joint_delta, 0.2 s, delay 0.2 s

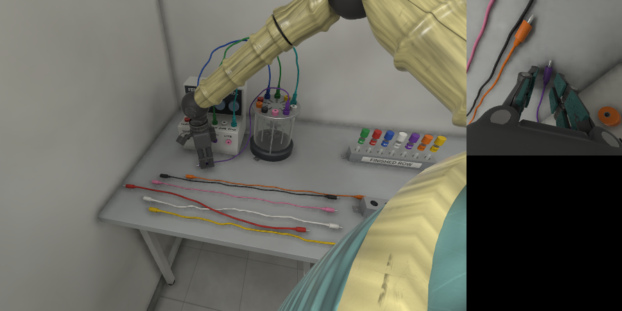R joints 111 4 41 87 -60 -51 -25, 774 63 28, 0 -6 -100, 100 -6 0, 32. Torso joints 661. Base. Camera 134 133 602, 73 -20 -66, -27 -96 -1

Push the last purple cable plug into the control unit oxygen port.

R493496494495497507500500 B500500500
